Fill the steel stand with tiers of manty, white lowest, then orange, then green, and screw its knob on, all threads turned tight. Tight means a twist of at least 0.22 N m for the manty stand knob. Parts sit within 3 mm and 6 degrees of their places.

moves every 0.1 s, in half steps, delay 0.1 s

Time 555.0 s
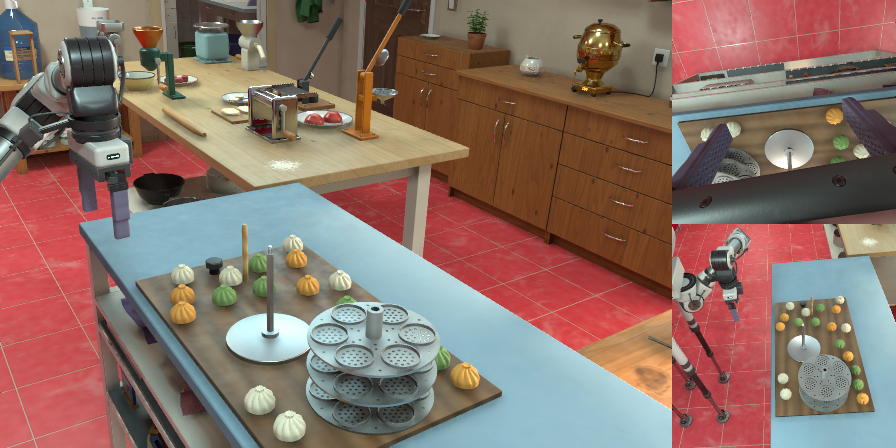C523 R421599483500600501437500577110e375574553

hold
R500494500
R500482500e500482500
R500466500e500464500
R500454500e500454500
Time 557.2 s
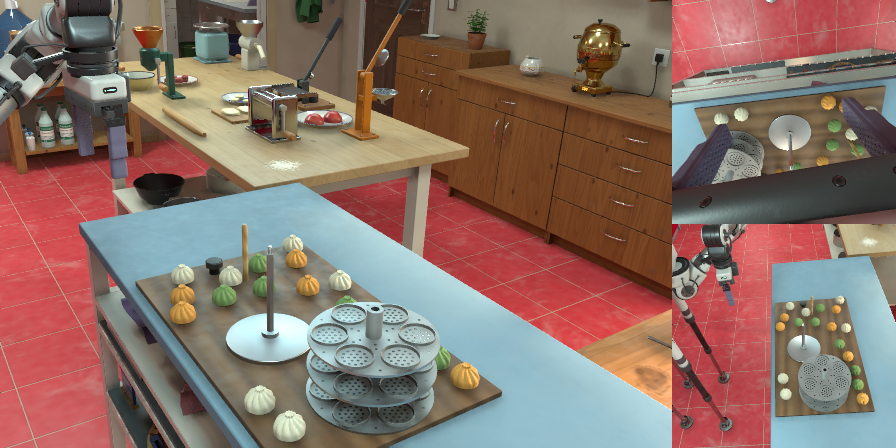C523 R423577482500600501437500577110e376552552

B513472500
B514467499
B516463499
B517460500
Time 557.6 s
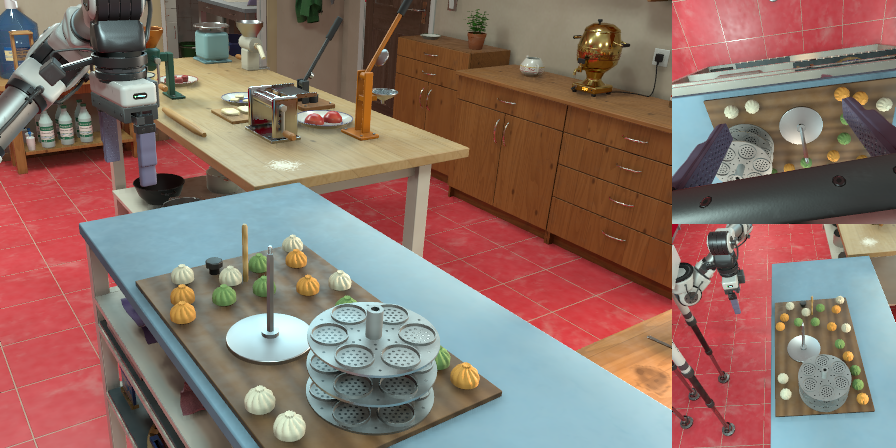C523 R435577476500600501437500577110e387552546

B518459500
B518458500
B518458499
B517460499
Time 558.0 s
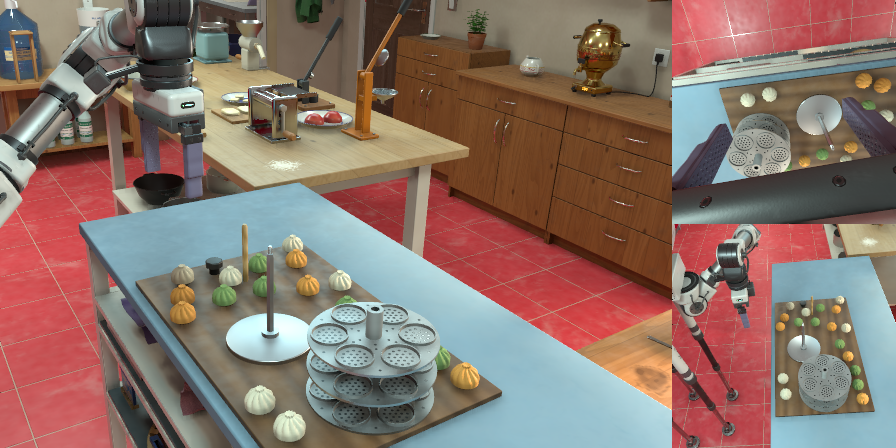C523 R452577467500600501437500577110e404552537

B516463499
B515466500
B513470500
B511476500
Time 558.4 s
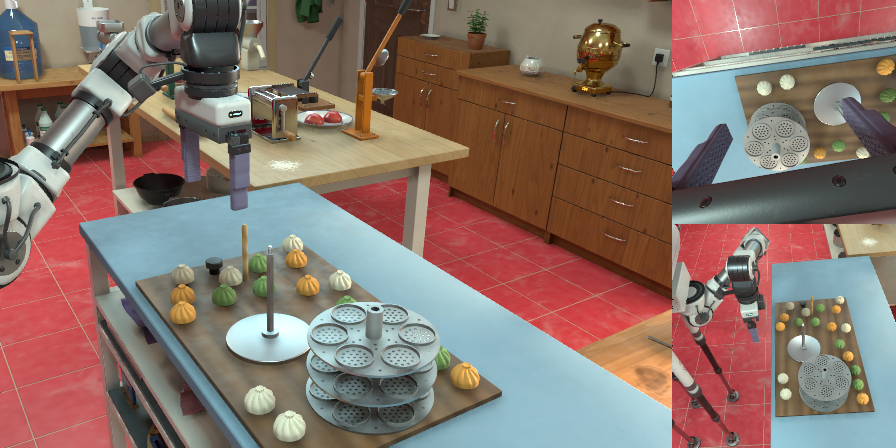C523 R467577458500600501437500578110e420552529

B508482500
B505489500
B502495500
hold
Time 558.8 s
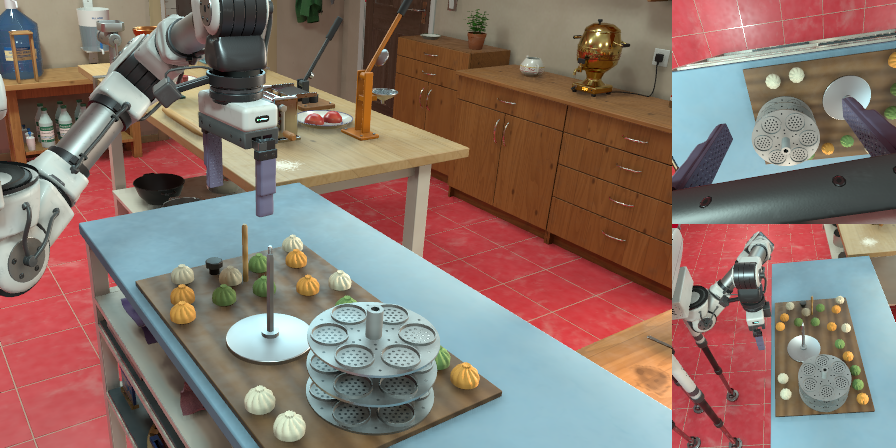C523 R474577455500600501437500578110e428552525

hold
hold
hold
R508512503497482505460
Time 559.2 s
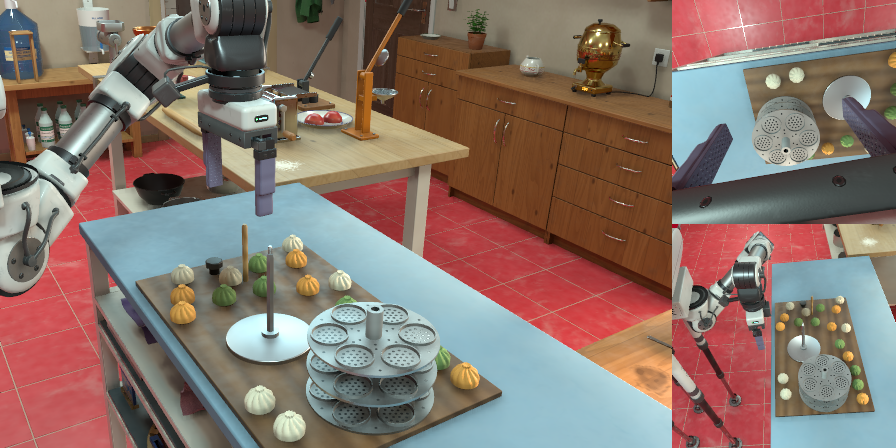C523 R474577455500600501437500578110e428552525

R513524506492462509460
R521534509486446510460e505530518
R523538508484438511500e505536522
R529542507481434511500e494532525
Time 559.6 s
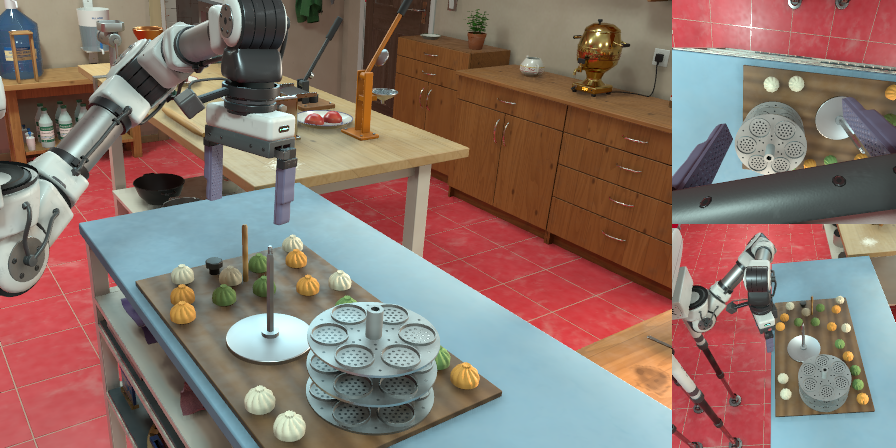C523 R477582456495600493417500556103e428554527

R529542507480432509464e493544529
R529542507480432506500e487548532
R532542509479432503500e472534529
R533540507478432500500e468538532
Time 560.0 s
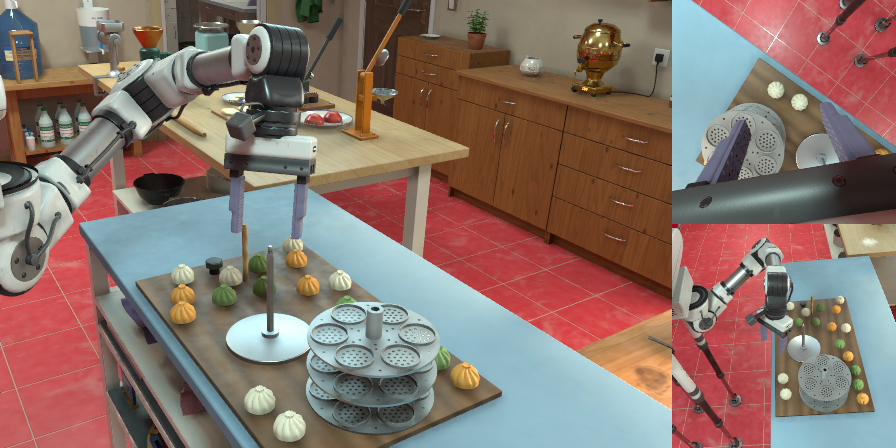C523 R484591458497597476400500509070e426563532

R533538507478432498500e471550534
R535540508477432495500e462540530
R537540512479432491500e452522524
R537538512480432490500e446506518
